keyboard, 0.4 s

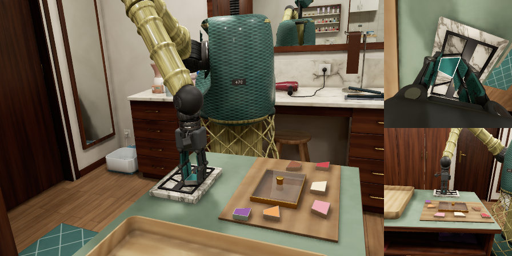R -22 415 886, 1 100 0, -90 1 43, 38. Base. Camera 464, -2 29 96, 100 7 0

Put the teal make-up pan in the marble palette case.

> a2 r6 w2 x15
